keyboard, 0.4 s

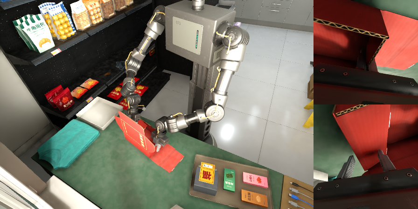R -233 997 831, -16 91 -39, 73 -16 -67, 60. L -60 1051 687, -21 95 -23, 74 0 -67, 3. Base. Camera 1073, -4 69 73, 100 6 0

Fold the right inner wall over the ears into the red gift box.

R> a10 f37 w5 i3 e1 j8 L> x3
